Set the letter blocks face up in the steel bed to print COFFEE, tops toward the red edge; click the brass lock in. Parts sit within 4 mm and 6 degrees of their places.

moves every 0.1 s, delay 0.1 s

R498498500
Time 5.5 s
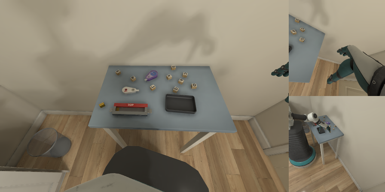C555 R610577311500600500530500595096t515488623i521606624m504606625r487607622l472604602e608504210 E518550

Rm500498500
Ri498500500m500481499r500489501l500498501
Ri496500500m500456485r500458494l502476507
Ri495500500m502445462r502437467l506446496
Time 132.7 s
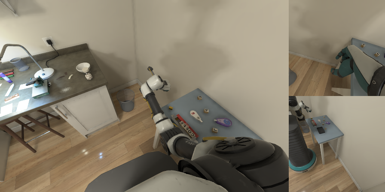C551 R529655395484593534590500543023t515521625i516573625m506543574r490540566l479539560e531628290 E477550

hold
hold
hold
hold
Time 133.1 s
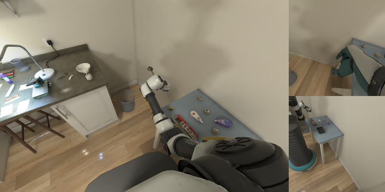C551 R528654396484592535590500543023t515521625i516573625m506543574r490540566l479539560e530628291 E477550

hold
hold
hold
hold
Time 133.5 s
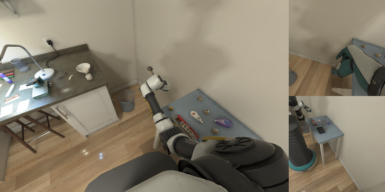C551 R528654396484592535590500543023t515521625i516573625m506543574r490540566l479539560e530628291 E477550

R509498497499502499500
R520498496497505499500
R533498494496508498500
R541497493495509498500
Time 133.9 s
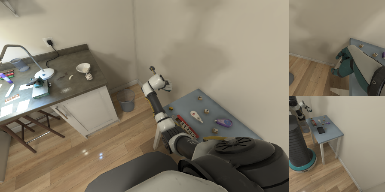C551 R534654395486593533592500539023t515521625i516573625m506543574r490540566l479539560e532628292 E477550

R548498491493511498500
R551497491492512498500
R553497490492513498500
R553497490492512498500
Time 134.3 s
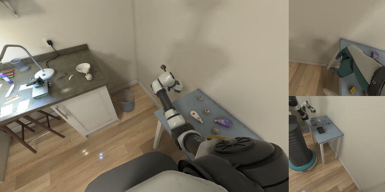C551 R554655392493597525597500524023t515521625i516573625m506543574r490540566l479539560e543627295 E477550

R553498490492512498500
R553498491492512498500
R554497491492513499500
R553497491492512500500
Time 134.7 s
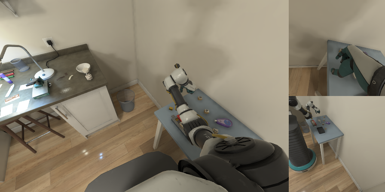C551 R576655388499599515600500507023t515521625i516573625m506543574r490540566l479539560e556622299 E477550

R554499491492512500500
R552501491492512500500
R544506492493511500500
R534512493495508500500
